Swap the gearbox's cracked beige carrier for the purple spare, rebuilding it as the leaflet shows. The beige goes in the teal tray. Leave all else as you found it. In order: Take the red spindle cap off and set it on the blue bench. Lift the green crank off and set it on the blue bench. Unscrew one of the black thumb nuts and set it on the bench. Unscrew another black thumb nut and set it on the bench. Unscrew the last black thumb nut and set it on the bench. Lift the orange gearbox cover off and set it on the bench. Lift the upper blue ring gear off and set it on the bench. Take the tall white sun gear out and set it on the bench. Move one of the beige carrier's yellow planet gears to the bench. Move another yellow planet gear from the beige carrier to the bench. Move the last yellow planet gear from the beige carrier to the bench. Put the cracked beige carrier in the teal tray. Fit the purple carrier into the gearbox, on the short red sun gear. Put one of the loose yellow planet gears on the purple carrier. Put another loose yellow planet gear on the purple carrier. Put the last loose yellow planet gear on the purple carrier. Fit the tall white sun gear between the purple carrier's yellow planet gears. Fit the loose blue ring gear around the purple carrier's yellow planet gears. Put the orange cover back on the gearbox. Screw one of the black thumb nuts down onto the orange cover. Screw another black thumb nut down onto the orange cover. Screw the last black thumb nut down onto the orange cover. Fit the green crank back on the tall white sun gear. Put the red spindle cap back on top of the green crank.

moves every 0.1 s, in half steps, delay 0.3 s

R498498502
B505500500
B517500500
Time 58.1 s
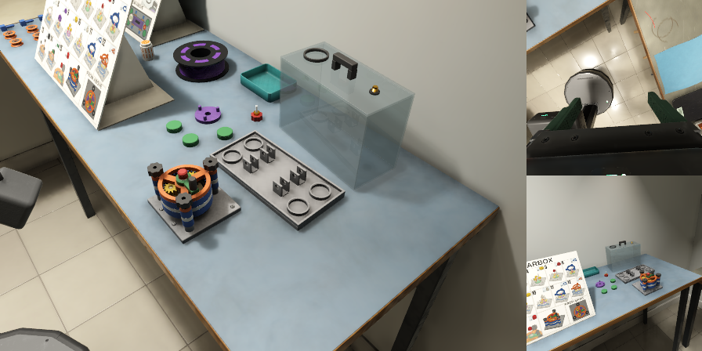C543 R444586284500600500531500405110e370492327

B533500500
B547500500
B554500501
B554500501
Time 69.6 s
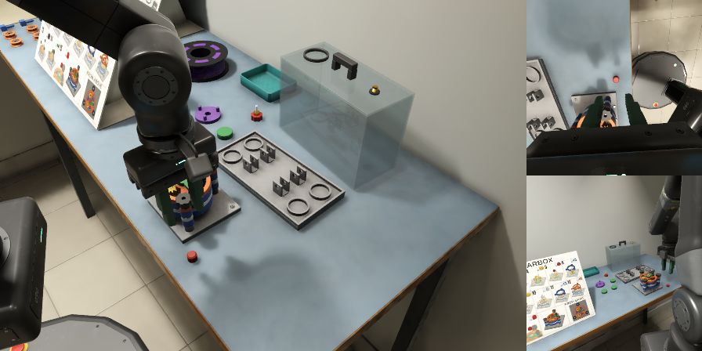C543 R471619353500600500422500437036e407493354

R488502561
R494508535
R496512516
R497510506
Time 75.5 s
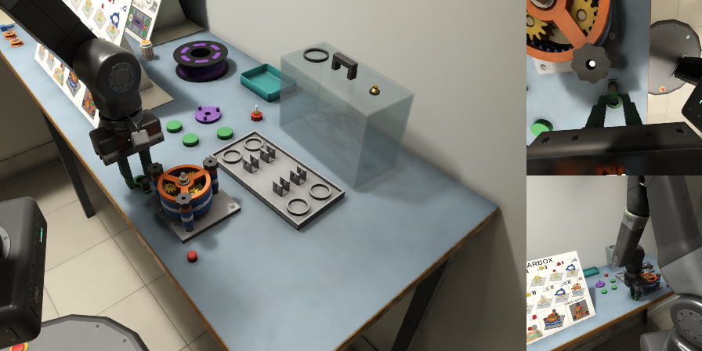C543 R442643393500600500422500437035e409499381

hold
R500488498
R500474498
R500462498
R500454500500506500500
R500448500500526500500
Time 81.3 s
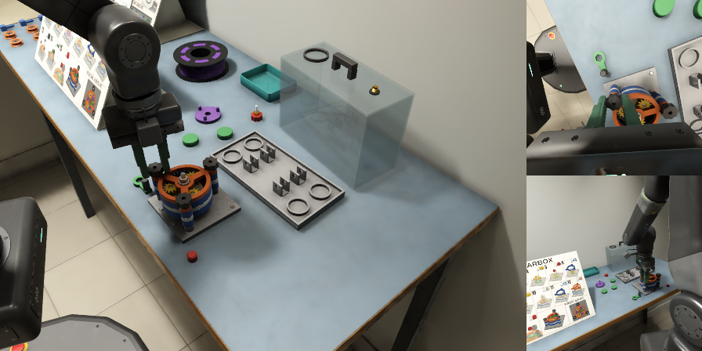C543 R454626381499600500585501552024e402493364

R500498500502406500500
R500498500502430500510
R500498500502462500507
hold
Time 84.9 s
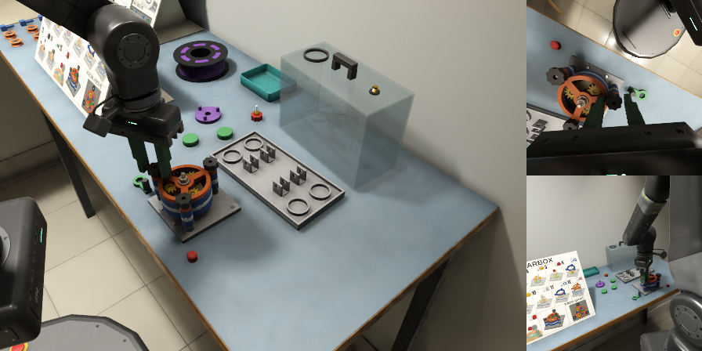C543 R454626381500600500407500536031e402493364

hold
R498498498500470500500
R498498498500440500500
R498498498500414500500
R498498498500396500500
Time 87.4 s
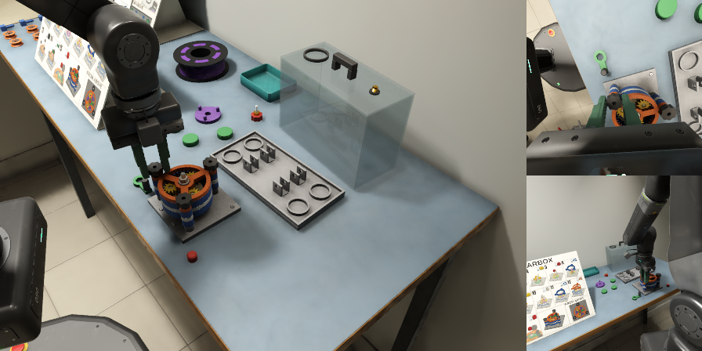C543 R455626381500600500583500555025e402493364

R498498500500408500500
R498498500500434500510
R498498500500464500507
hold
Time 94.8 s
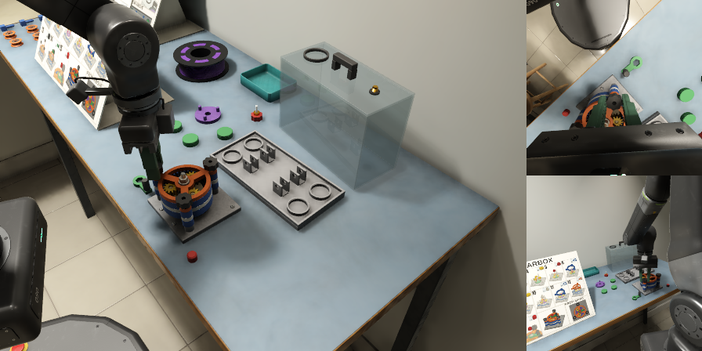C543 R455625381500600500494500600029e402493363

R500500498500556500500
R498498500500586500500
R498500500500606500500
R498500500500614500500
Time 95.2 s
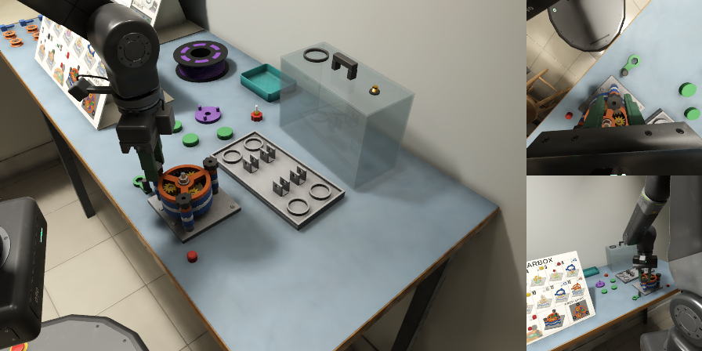C543 R455625381500600500508500600032e402493363

R500500498500614500500
R500498500500614500500
R500498500500616500500
R498500500500616500500
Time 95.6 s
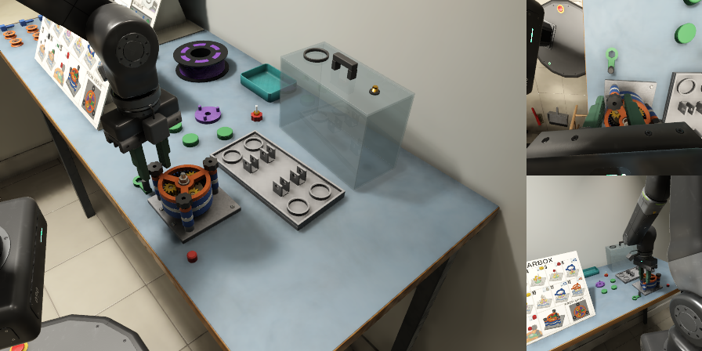C543 R454625381500600500575500566032e402493363

R498500498500616500500
R500500498500616500500
R500498500500614500500
R500498500500614500500
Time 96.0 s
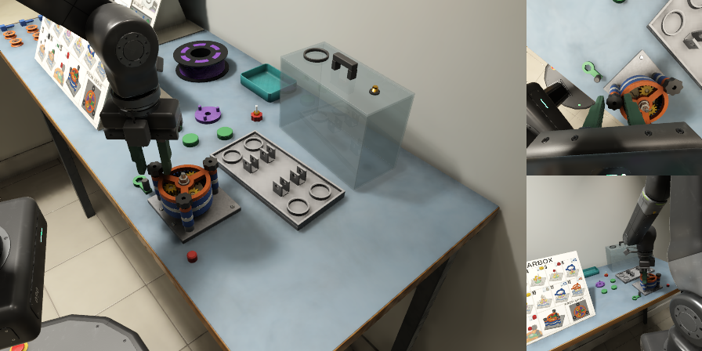C543 R454625381500600500599500487032e402493363

R498500500500616500500
R498500500500616500500
R500500500502614500500
R500498500502614500500
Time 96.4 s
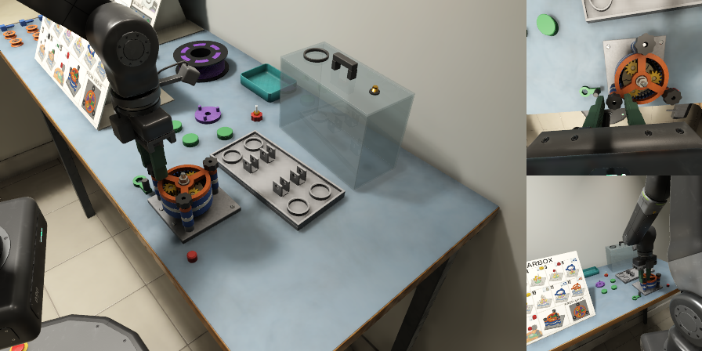C543 R455625381500600500555500417032e402493363

R498500498500616500500
R498500498500616500500
R500500500500616500500
R500498500500616500500
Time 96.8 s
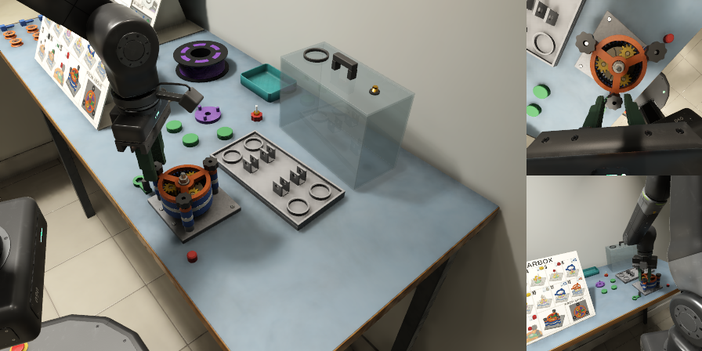C543 R454625381500600500473500404032e402493363

R500498500500614500500
R498500500500614500500
R498500500500612500500
R498500500500592500500
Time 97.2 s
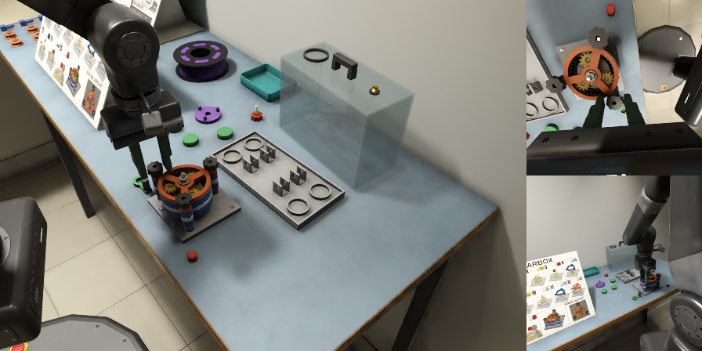C543 R454625381500600500410500457032e402493363

R500498498500566498468
R500500498500536498500
R500500500500512500500
hold
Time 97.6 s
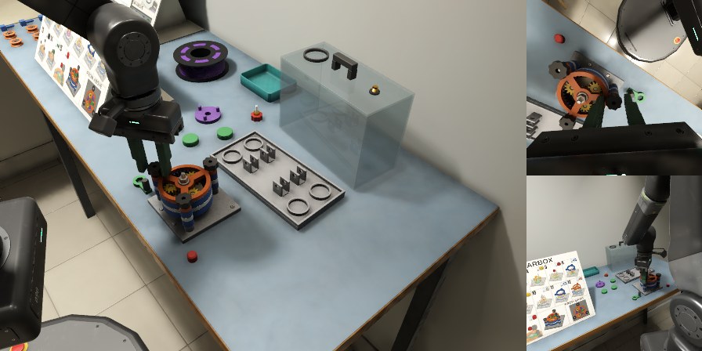C543 R454625381500600500404500529032e402493364

hold
hold
hold
hold
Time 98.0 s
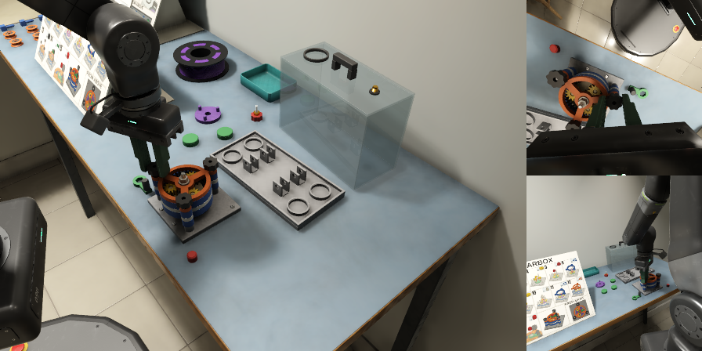C543 R455625381500600500408500538025e402493364

R498500498500472500500
R498500498500440500500
R498498498500412500500
R498498498500396500500
R498498498500388500500
R498498498500384500500
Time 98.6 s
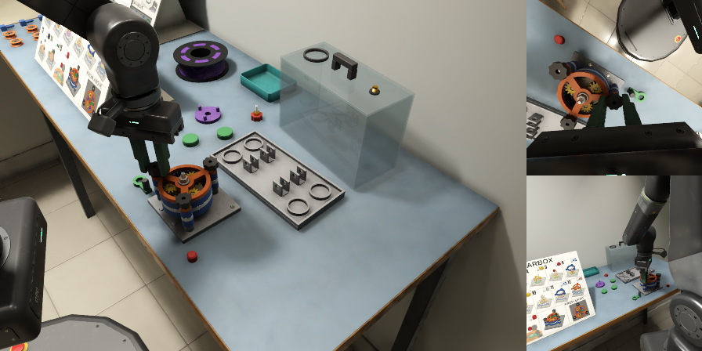C543 R455625381500600500402500518025e402493363

R498498498500384500500
R498498498500384500500
R500498500500384500500
R500498500500384500500
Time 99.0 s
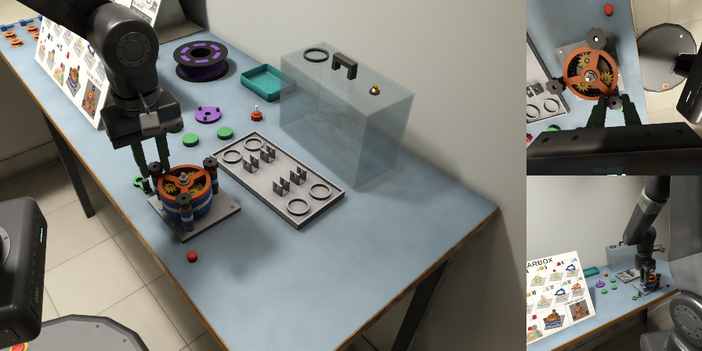C543 R454625381500600500419500441025e402493363

R500498500500386500500
R500498500500386500500
R500498500500384500500
R500498500500384500500
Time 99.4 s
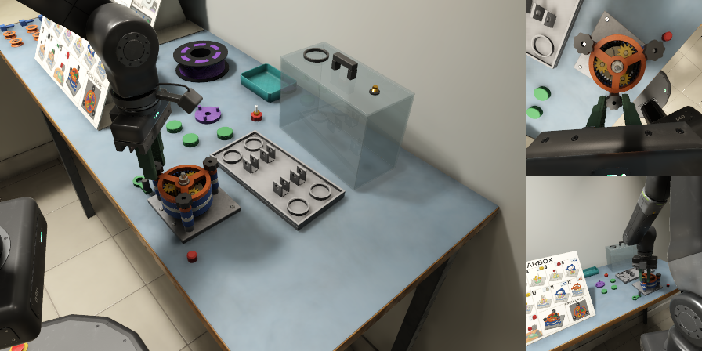C543 R454625381500600500491500400025e402493363

R500498500500384500500
R500498500500384500500
R498498500500386500500
R498498500500386500500
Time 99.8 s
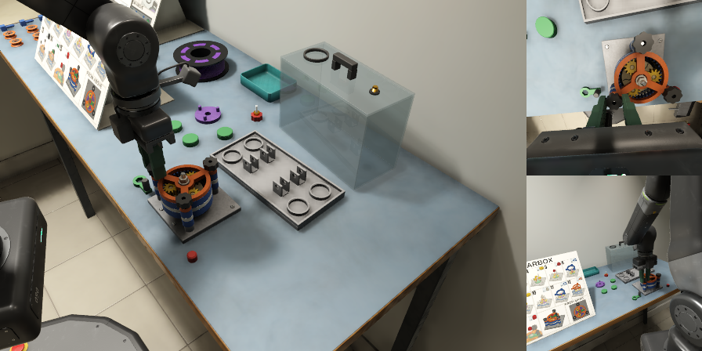C543 R454625381500600500569500428025e402493363

R498498500500384500500
R498498500500384500500
R498498500500384500500
R498498500500384500500
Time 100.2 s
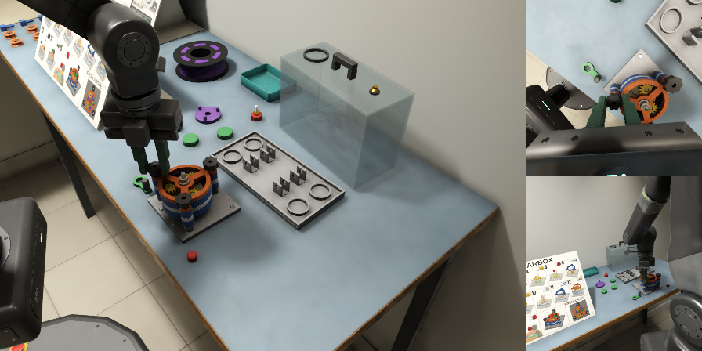C543 R455625381500600500600500505025e402493363

R498498500500384500500
R498498500500390500500
R498498500500410500500
R498498500500434500510
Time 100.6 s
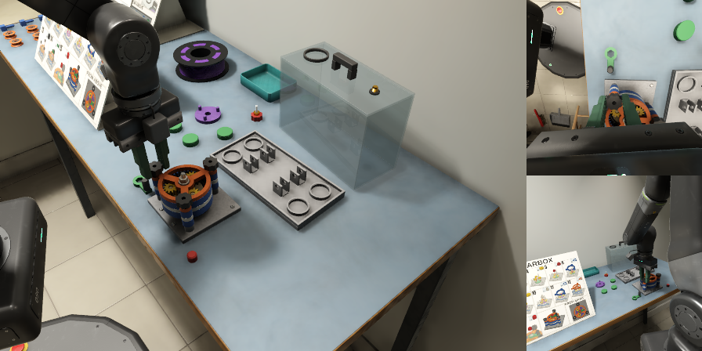C543 R455625381500600500562500579025e402493363

R498500500500464500507
R498500500500486500500
hold
hold
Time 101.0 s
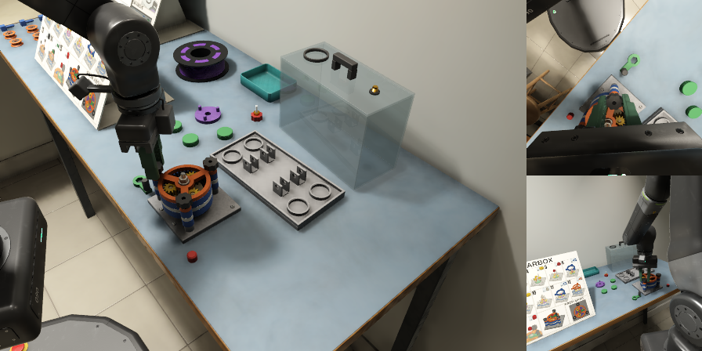C543 R455625381500600500500500600025e402493363

hold
R500498498500506500500
R500498498500530500500
R498498500500558500500
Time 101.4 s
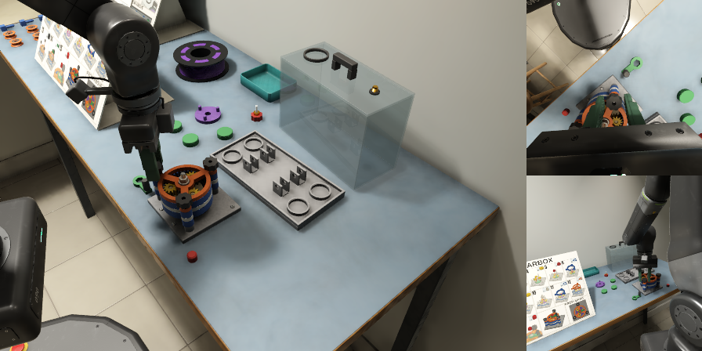C543 R454625381500600500493500600032e402493363

R498500500500586500500
R500500500500604500500
R500500500500612500500
R498500500500614500500
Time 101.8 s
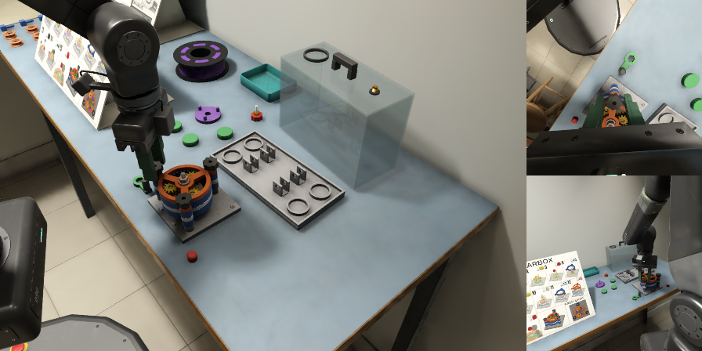C543 R454625381500600500523500597032e402493363

R498500498500616500500
R500498498500616500500
R500498500500616500500
R500500500500616500500
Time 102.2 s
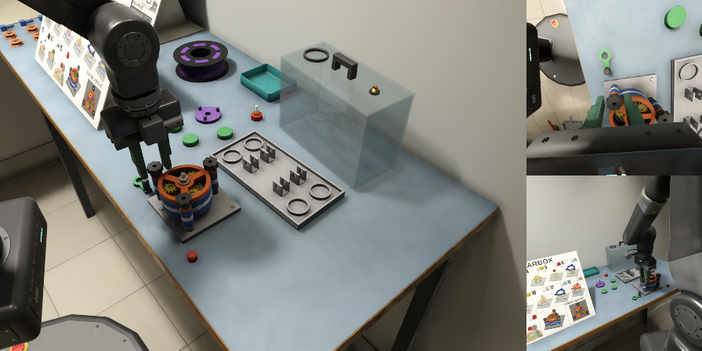C543 R454625381500600500587500549032e402493363

R498500500500614500500
R498500498500614500500
R498498500500616500500
R500498500500616500500
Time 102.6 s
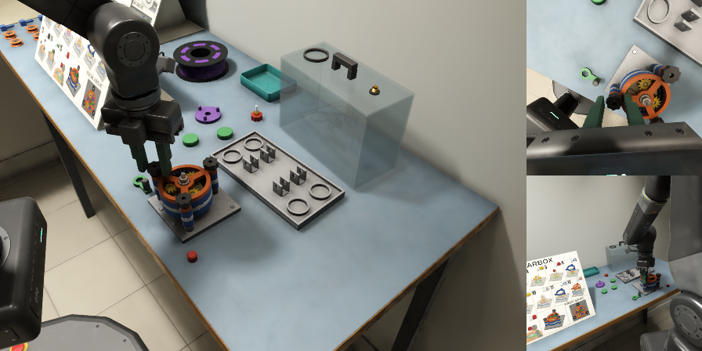C543 R455625381500600500594500466032e402493363

R500500500500614500500
R500500500500614500500
R498500500500616500500
R498498498500616500500
